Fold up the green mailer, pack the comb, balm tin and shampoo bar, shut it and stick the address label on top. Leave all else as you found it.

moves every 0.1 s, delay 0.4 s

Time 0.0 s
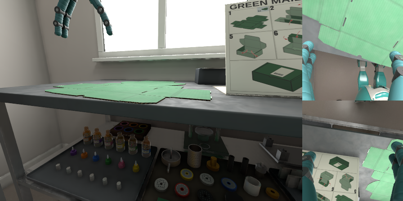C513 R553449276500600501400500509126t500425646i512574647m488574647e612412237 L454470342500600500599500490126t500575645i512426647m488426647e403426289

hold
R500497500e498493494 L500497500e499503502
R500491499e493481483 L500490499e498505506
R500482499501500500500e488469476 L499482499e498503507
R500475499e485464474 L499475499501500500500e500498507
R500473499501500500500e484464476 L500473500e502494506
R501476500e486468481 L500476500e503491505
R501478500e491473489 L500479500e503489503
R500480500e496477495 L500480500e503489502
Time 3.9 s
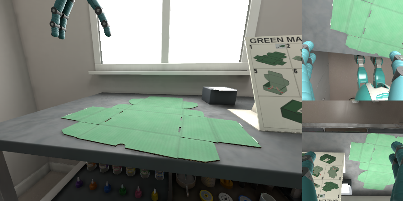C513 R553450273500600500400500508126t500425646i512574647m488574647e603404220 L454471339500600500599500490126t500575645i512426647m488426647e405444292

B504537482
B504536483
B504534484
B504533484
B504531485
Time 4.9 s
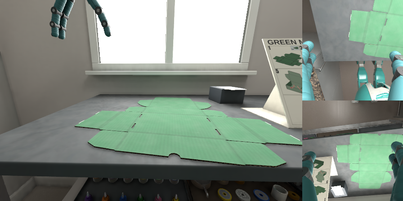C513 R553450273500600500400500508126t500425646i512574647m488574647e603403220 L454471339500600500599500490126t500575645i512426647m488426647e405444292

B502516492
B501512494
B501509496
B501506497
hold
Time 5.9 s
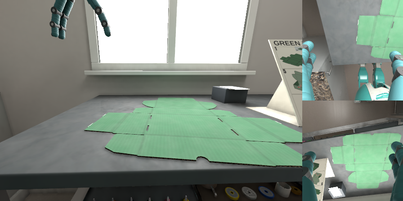C513 R553450273500600500400500508126t500425646i512574647m488574647e603403220 L454471339500600500599500490126t500575645i512426647m488426647e405444292

hold
hold
hold
hold
hold
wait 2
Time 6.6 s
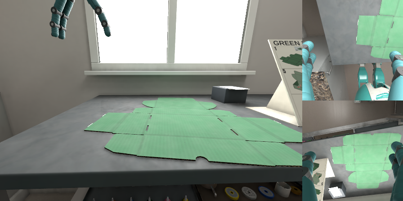C513 R553450273500600500400500508126t500425646i512574647m488574647e603403220 L454471339500600500599500490126t500575645i512426647m488426647e405444292

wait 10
Rt500502500i500498500m500498500 L512508496500487499500t500497500i500503500m500503500e500494498
Rt500511500i500489500m500489500 L523517492500474498500t500489500i500511500m500511500e500488496
Rt500512500i500488500m500488500 L527520490499469498500t500488500i500512500m500512500e503492499
Rt500511500i500489500m500489500 L527520490499469498500t500489500i500511500m500511500
Rt500508499i500490499m500490499 L527521490499469498500t500492500i500511500m500511500
Rt500506500i500489500m500489500 L527520490499469498500t500494500i500511500m500511500
Rt500505500i500489500m500489500 L527520490498469498500t500495500i500511500m500511500
Rt500506500i500488500m500488500 L527520490498469498500t500494500i500511500m500511500
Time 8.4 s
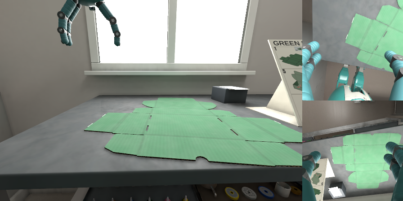C513 R553450273500600500400500508108t500437646i512562647m488562647e603403220 L465479335502600500595498532108t500563646i512438647m488438647e406441291

Rt500507500i500489496m500489496 L527520490498469498500t500493499i500509498m500509498
Rt500508500i500489492m500489492 L527520490498469498500t500492500i500504500m500504500
Rt500508500i500487485m500487485 L527521491497469498500t500492500i500503499m500503499
Rt500509497i500488487m500488487 L525519491497471498500t500499500i500503499m500503499
Rt500509493i500491491m500491491 L515511494499482499500t500492500i500511498m500511498
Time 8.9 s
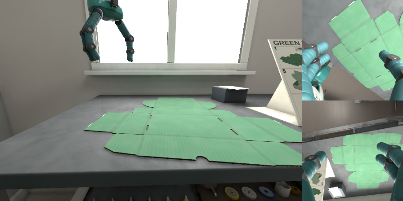C513 R553450273500600500400500508082t500446646i512545646m488545646e603403220 L480490329506600500561497579083t500554646i512454647m488454647e411444295

Rt500509490i500497497m500497497 Lt500497500i500501500m500500499
Rt500511487i500498499m500498499 L500500500t500497499i500499500m500499500
Rt500511490 Lt500491499i500504500m500504500
Rt500507498i500497499m500497499 Lt500500499i500497500m500498501
Rt500494505i500499500m500499500 Lt500501499m500498500
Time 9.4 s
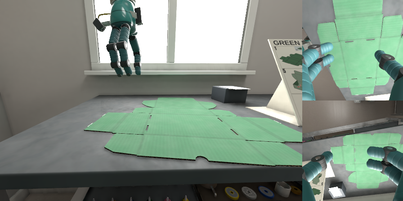C513 R553450273500600500400500508053t500460640i512529631m488529631e603403220 L490498326508600500526498597066t500545646i512462645m488462645e416446297

R502499501t500497501
R506498502501500501500t500501496
R512497503503499502500t500505494e508503494
R517496504504499502500t500505497e510505490 Lm500499500
R522495506504498502500t500505498i500495498m500495498e513507490
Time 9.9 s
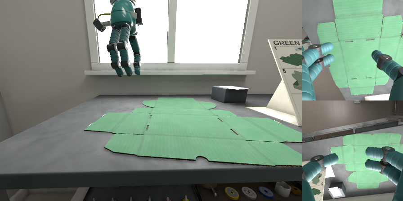C513 R553450274500600500400500508046t500465635i512528630m488528630e603404220 L490498326509600500526498597069t500544644i512458645m488458645e416446297

R527496507505498503500t500502500i500501500m500501500e517510489
R531496507505497504500i500501500m500501500e520513487
R534498507506496504500e521517488
R537500508506495504500t500499500e523520489
R538504509506494505500e524523490
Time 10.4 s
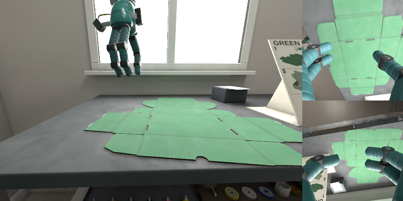C513 R563448276495600507400495505037t500472629i512526630m488526630e610407215 L490498326509600500526498597070t500544644i512457645m488457645e416446297

R539508509506493505500e525526493
R537513510506491504500e525529496
R534518512505489504500e524530501
R530524514504487504500e522532506
R524528517504485503500e520533511
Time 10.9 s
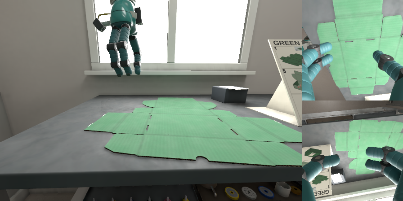C513 R583449281484597517401485494040t500471629i512528630m488528630e623419210 L490498326509600500526498596070t500544644i512457645m488457645e416446297

R516532519504483502500e517534516
R509534521504481502500e514532521
R501535523503479501500e510530526
R493534524503478499500
R486534525503476498500e502525536
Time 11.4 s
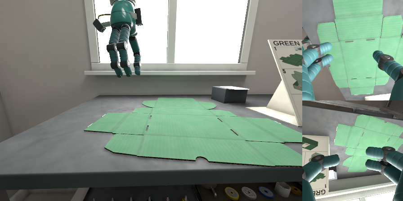C513 R596462290471594519408479466040t500471629i512528630m488528630e635438214 L490498326509600500526498596070t500544644i512457645m488457645e416446297

R481533525503475497500e498520536
R476530524504475495500e494515537
R473527521504475494500e491511536
R472523519503475494500e488506535
R472520518503476493500e485503533
